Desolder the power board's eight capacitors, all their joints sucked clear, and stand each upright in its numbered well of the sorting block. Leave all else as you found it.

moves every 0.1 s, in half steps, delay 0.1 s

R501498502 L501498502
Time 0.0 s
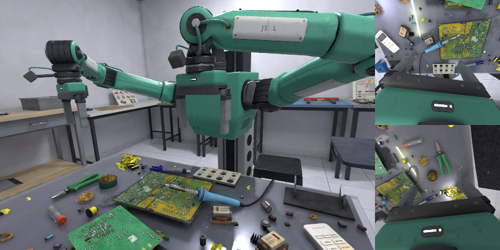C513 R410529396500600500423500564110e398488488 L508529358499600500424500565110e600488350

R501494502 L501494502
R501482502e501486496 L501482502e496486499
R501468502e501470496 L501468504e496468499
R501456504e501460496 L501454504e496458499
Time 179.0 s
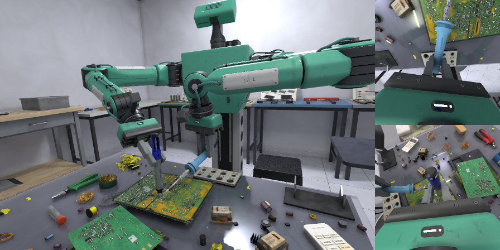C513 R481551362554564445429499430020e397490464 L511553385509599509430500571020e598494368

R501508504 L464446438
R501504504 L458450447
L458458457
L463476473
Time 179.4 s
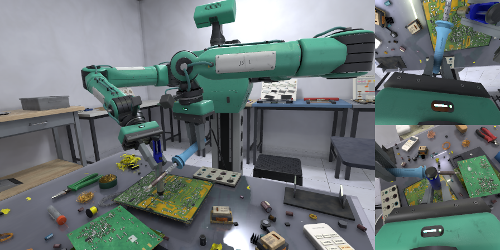C513 R481552362554564445429499430020e397491464 L502543372509599509430500571020e591489368

L471492489e467492503
L479498501
L487498511
R503500501 L495498510
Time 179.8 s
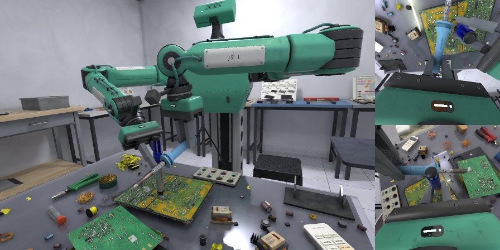C513 R481552362554564445429499430020e397491464 L497542372509599509430500571020e586488368

hold
hold
hold
R503496501 L501474491
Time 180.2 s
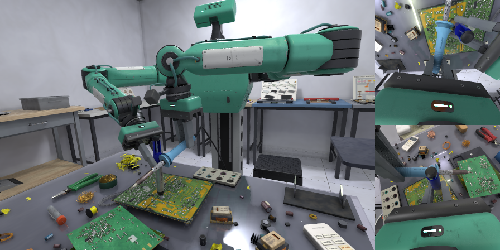C513 R481552362554564445429499430020e397491464 L497542372509599509430500571020e585488368

R503492501 L498450477
R500488500 L491436467
R499486498 L479434463
R497486497 L462428456
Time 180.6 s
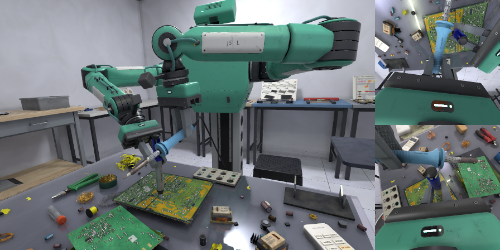C513 R480550361554564445429499430020e397490464 L495530365509599509430500571020e583483369

R497486497 L448426454e433458515
R497490499 L442446473
L445472494
L465506502
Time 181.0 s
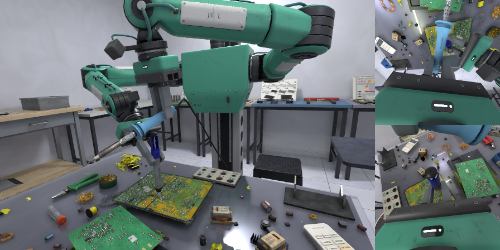C513 R480549361554564445429499430020e397490464 L483519359509599509430500571020e569476372

R503498501 L489532504
L501546504
L503546503
L501542502
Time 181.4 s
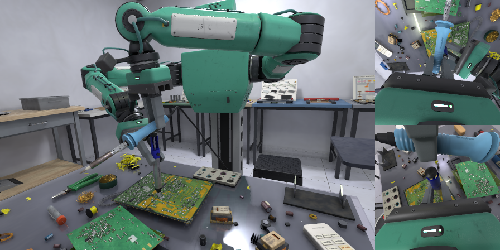C513 R480549361554564445429499430020e397490464 L481528359509599509430500571020e568481372

L501536502
L503524503
hold
hold
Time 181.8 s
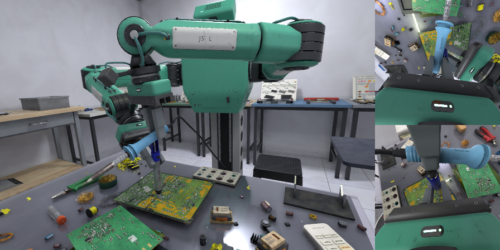C513 R480551361553565446429500430020e397490464 L481531359508599509430499571020e568483371

hold
hold
hold
hold
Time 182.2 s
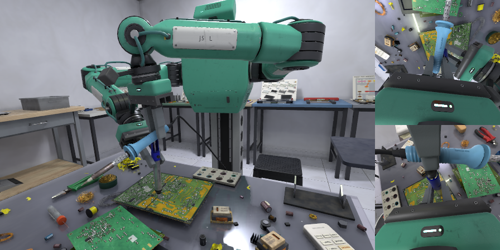C513 R480551361553565446429500430020e397490464 L481531359508599509430499571020e568483371

hold
hold
hold
hold
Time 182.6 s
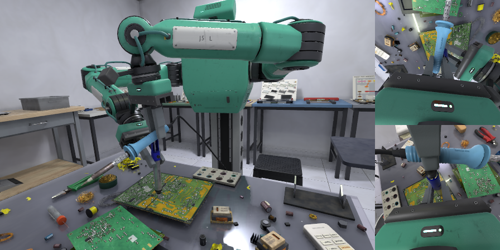C513 R480551361553565446429500430020e397490464 L481531359508599509430499571020e568483371

hold
hold
hold
hold
L503498501e492492503
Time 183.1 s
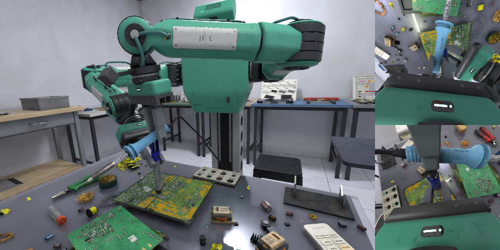C513 R480551361553565446429500430020e397490464 L481531359508599509430499571020e568483371

L506484500501500497500
L513480500
L523478498
L539482495
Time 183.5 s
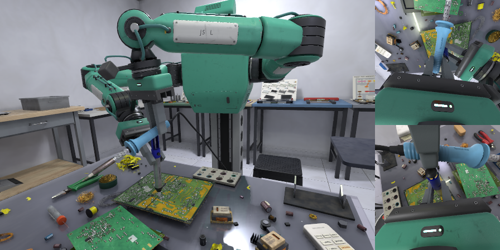C513 R480548360554564445429499430020e397490464 L483528358509599510430500571020e570480371

L547488496
L553500513
L555508532
L556516544
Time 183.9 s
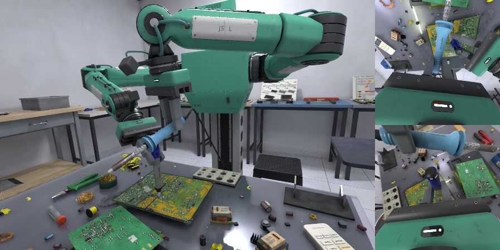C513 R480549361554564445429499430020e397490464 L494528361509599509430500571020e581481369

R501500502 L555524549e551512493
L550536553
L545548556
R501502504 L540558560
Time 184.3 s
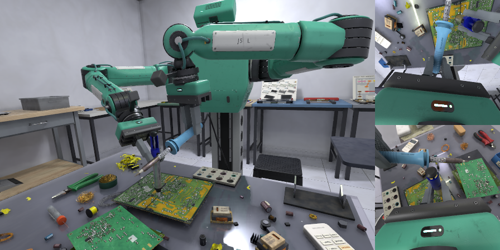C513 R480549361554564445429499430020e397490464 L505536372509599509430500571020e593485368

L532562563
L527564565
L523566566e509532501
L516558558
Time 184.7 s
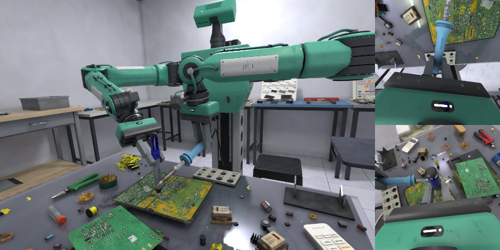C513 R480549361554564445429499430020e397490464 L511551386510599509430500571020e598493368

R503498501 L506548549
L500538536
L496530527
L495520516
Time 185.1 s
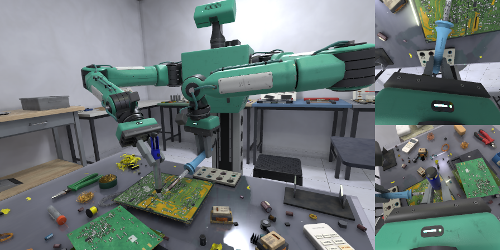C513 R480549361554564445429499430020e397490464 L511560394510599510430500571020e596498368

L493514509
L495506504
hold
hold
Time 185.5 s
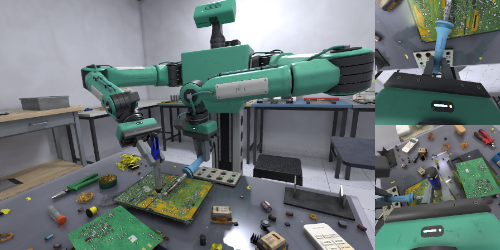C513 R480549361554564445429499430020e397490464 L510562395510599510430500571020e595500368

hold
hold
L499500503
L499504503
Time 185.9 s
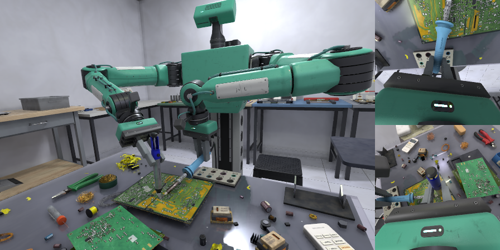C513 R480549361554564445429499430020e397490464 L510563395510599510430500571020e594500368

L501506502
L501506504
hold
hold
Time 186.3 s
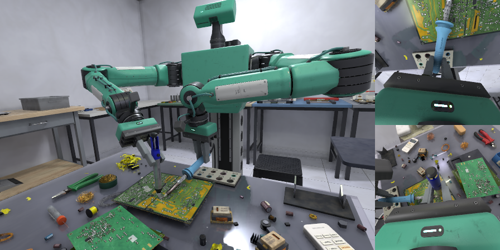C513 R480549361554564445429499430020e397490464 L509564395509599509430500571020e594500369

hold
hold
hold
hold
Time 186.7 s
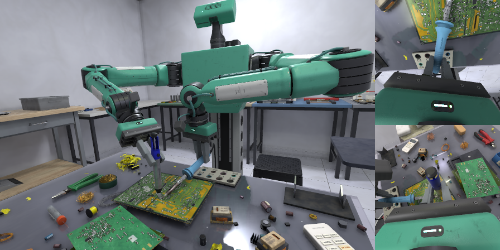C513 R480549361554564445429499430020e397490464 L509564395509599510430500571020e594500369

hold
hold
hold
hold
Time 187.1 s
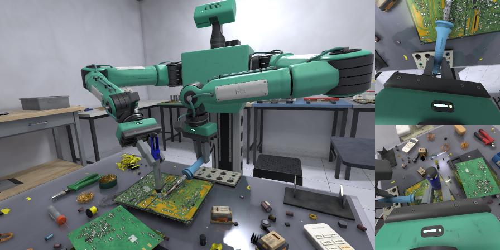C513 R480549361554564445429499430020e397490464 L509564395509599510430500571020e594500369

hold
hold
hold
hold
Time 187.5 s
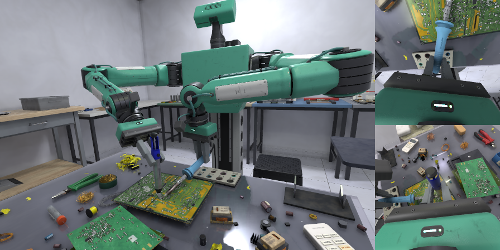C513 R480549361554564445429499430020e397490464 L509564395509599510430500571020e594500369

hold
hold
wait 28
L504496499
L513476483
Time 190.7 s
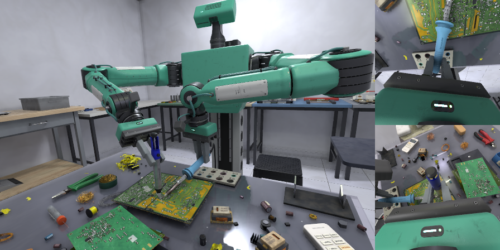C513 R480549361554564445429499430020e397490464 L509564395509599510430500571020e595500369

R501500504 L520454466
R505504509 L508444451
R508510512 L491444442e499468498
R505510509 L474444437e482466498
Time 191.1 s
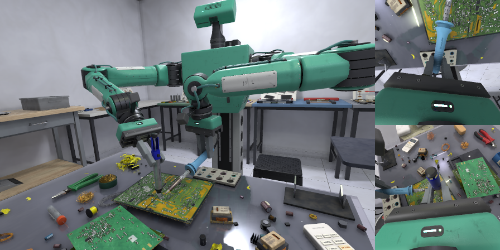C513 R480550362554564445429499430020e397490464 L512555387509599510430499571020e598494368

R503508503 L464446438e470466498
L459452449e460478499
R501498502 L458456457e454480501
L463474473
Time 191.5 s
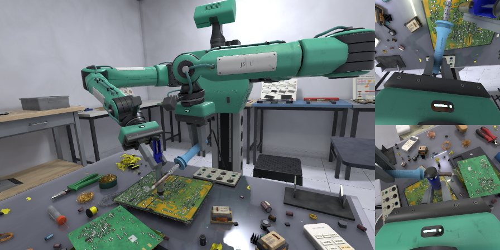C513 R481552362554564445429499430020e397491464 L504544374510599510430499571020e590488368

L470492487
L479500501
L486498509
hold
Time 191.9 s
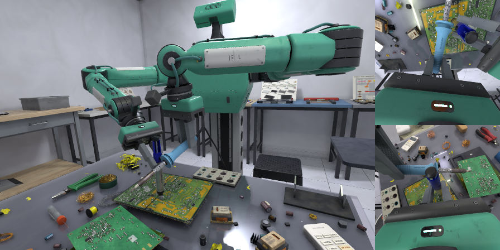C513 R480552362554564445429499430020e397491464 L498542371510599510430500571020e585488368

L499498504
hold
L501498504500500500500
hold
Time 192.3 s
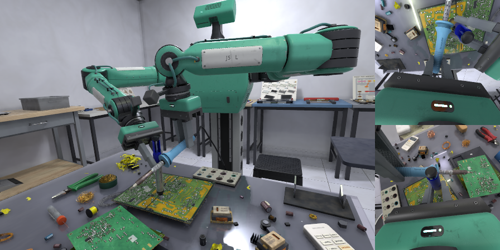C513 R480552362554564445429499430020e397491465 L497542372510599510430500571020e585488368

hold
hold
R503496501 L501474489
R503492501 L500450477
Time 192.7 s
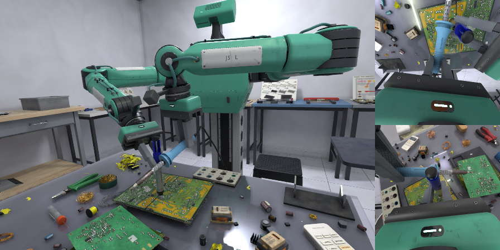C513 R480552362554564445429499430020e397491464 L497542372510599510429500571020e585487368

R502488499 L491436469
R500488500 L479432463
R497488497 L462428456
R494486496 L448428454
